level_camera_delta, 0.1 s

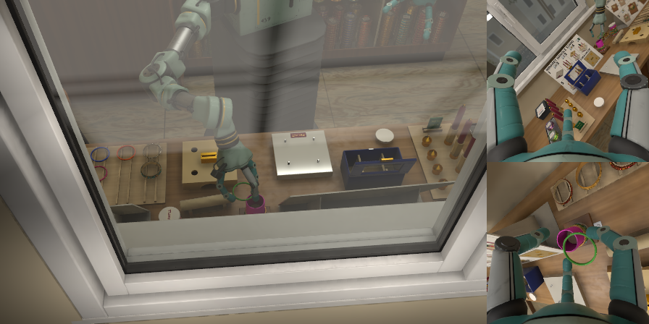R -17 1144 808, 29 87 -39, -52 49 70, 65, tips 0 -40 146, 36 20 147, -36 20 147. L 474 944 1294, -47 7 -88, -87 15 48, 142, tips 0 82 147, 71 -41 147, -71 -41 147. Base. Camera 1294, -2 78 62, 100 2 0

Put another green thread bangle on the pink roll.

R529506487499500500485t500500500i492499499m508499499 L500500500500500500500 B500500500
